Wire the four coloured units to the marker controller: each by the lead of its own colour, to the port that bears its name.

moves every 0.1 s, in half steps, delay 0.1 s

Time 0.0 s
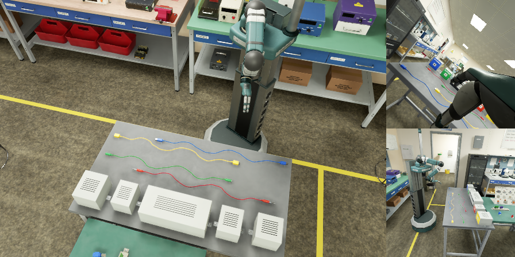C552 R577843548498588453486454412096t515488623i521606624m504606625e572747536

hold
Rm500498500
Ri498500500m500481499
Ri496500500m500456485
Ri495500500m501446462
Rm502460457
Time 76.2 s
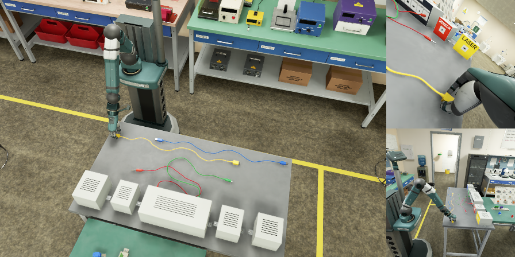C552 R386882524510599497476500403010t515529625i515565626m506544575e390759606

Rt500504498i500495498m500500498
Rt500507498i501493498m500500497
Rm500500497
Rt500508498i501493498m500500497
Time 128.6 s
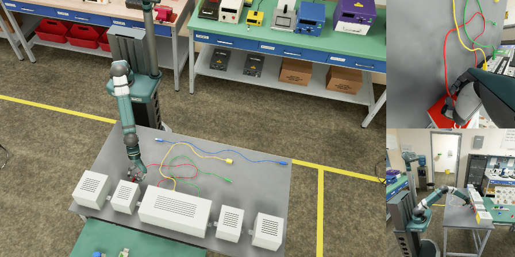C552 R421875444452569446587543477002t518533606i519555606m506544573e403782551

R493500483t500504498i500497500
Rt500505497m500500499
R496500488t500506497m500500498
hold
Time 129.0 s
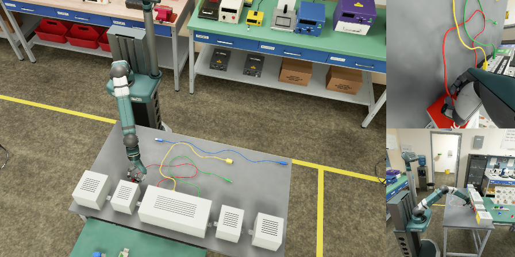C552 R421875442452569446587544477001t518533607i519555605m506544571e403783550

Rt500507495i500496500
hold
R496502488500502500500t500509494m500500499
R495502485
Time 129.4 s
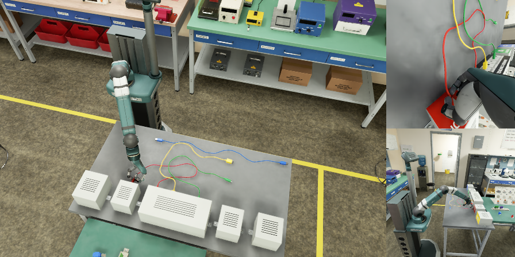C552 R421875442451569446587544477001t519533607i519555605m506544569e403783549

R493502483t500510494i501495500m500500499
R493502483
Ri501493498m500500499
hold
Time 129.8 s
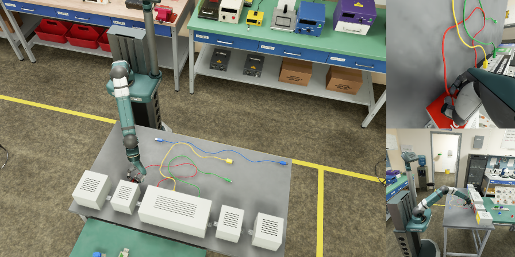C552 R421875441451569446587544477001t519533607i520555605m506544568e403784549

Rt500511494i501492498m500500499
Rt500512493i501491498m500500499
Rt500509495i501493498
R496502488t500503499i500497500
R498502493t500499500i500501500m500500501
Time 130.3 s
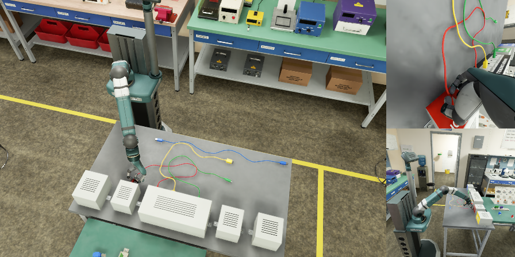C552 R420875441451569446587544477001t520533607i521555604m506544567e403784549

R499502497t499496500i499503500
R500500500500500500500t499494502i499505501
R505494504t500496500
R508488507500498500500i499504502
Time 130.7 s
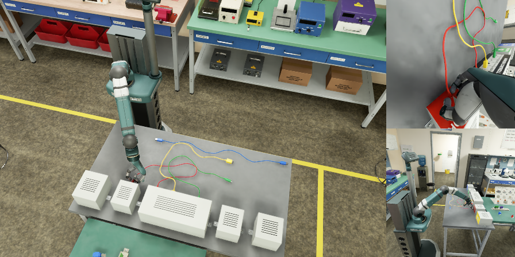C552 R420875441451569446587543477007t519529608i520558603m506544568e402783549

R513484511t500500499i499503502m500500501
R517478512500498500500t499500500i499503502m500500503
R518470515500498500500i499503502m500500505
R517464519500496500500t499501500
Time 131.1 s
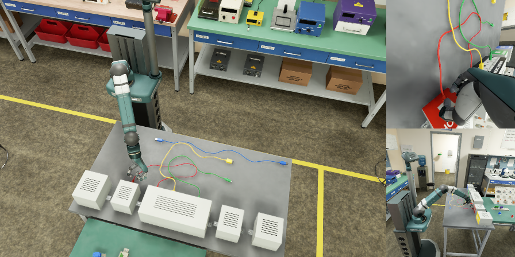C552 R423871443452569445588543478010t519528607i519562606m506544570e403781551

R517458525500496500500i499502501m500500503
R514456526
R509470518500498500500
hold
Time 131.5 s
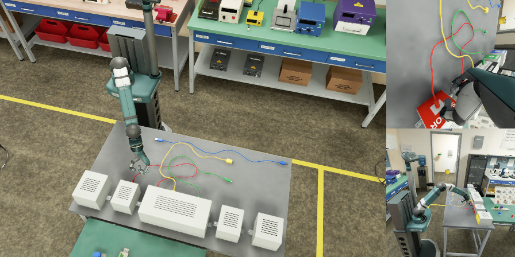C552 R427862448454569444588543480010t518529607i518565607m506544574e404775557

hold
hold
hold
hold
hold
